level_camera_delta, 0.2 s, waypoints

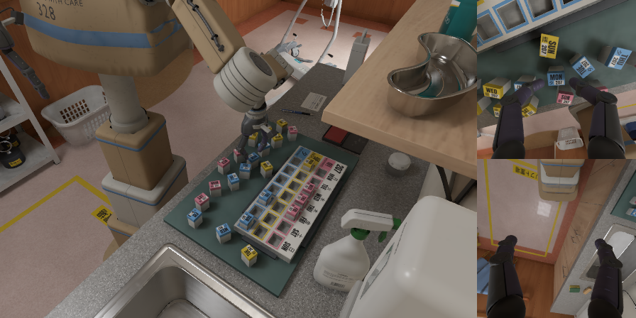R -492 366 600, 0 100 0, 94 0 -35, 126, tips 0 -74 146, 0 74 147. L 52 652 695, 0 100 0, -78 0 -62, 40, tips 0 29 146, 0 -28 146. Base. Camera 1640, 1 70 71, 100 -1 0

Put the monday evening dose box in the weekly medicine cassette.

R500500500500500500500 L501514500500500500491t500495500i500505500 B500500500
